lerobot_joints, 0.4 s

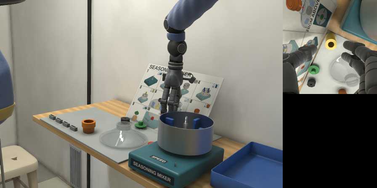R joints 101 38 -121 89 -66 10 -43, 840 -309 138, -1 0 -100, -100 -6 1, 58, tips 0 -41 177, 15 40 179, -15 40 178. Torso joints 843. Base. Camera -327 -744 523, 87 43 -25, 46 -89 5
{"j1.pos": 101.0, "j2.pos": 37.8, "j3.pos": -121.3, "j4.pos": 88.8, "j5.pos": -66.0, "j6.pos": 9.6, "j7.pos": -42.7, "grip.pos": 38, "thumb_x.pos": 0.0, "thumb_y.pos": -41.2, "thumb_z.pos": 176.6, "index_x.pos": 15.2, "index_y.pos": 40.0, "index_z.pos": 178.5, "middle_x.pos": -15.2, "middle_y.pos": 39.5, "middle_z.pos": 178.2, "t1.pos": 843.1, "forward.pos": 0.0, "left.pos": 0.0, "turn_left.pos": 0.0}

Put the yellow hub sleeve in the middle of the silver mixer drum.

{"j1.pos": 100.7, "j2.pos": 38.0, "j3.pos": -121.3, "j4.pos": 89.0, "j5.pos": -65.6, "j6.pos": 9.0, "j7.pos": -42.9, "grip.pos": 38, "thumb_x.pos": 0.0, "thumb_y.pos": -41.2, "thumb_z.pos": 176.6, "index_x.pos": 15.2, "index_y.pos": 40.2, "index_z.pos": 178.5, "middle_x.pos": -15.2, "middle_y.pos": 40.4, "middle_z.pos": 178.1, "t1.pos": 843.1, "forward.pos": 0.0, "left.pos": 0.0, "turn_left.pos": 0.0}
